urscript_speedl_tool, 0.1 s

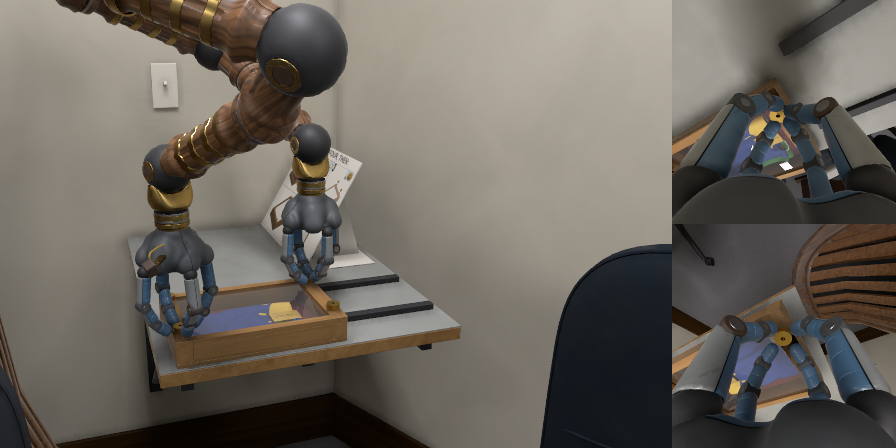R -274 517 1106, 2 100 0, -62 1 79, 33, tips 0 -26 179, 26 0 179, 0 27 179, -26 0 179. L -46 514 1348, 1 100 0, 80 -1 60, 17, tips 0 13 176, 20 7 178, -2 -23 179, -11 0 174. Base. Camera 587, 0 29 96, 100 -1 0

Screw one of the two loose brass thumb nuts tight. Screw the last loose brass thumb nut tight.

speedl(in_tool([0.000, -0.001, -0.005, 0.00, 0.00, 0.05]), a=5) # right
rq_move(229) # right
set_thumb([0.000, 0.006, -0.018]) # right
set_index([-0.026, 0.000, -0.029]) # right
set_middle([0.000, -0.024, -0.029]) # right
set_ring([0.027, 0.000, -0.029]) # right
speedl(in_tool([0.000, 0.000, 0.000, 0.00, 0.00, 0.00]), a=5) # left
rq_move(253) # left
set_thumb([0.000, 0.000, 0.000]) # left
set_index([0.000, 0.000, 0.000]) # left
set_middle([0.000, 0.000, 0.000]) # left
set_ring([0.000, 0.000, 0.000]) # left
set_base([0.000, 0.000, 0.00])
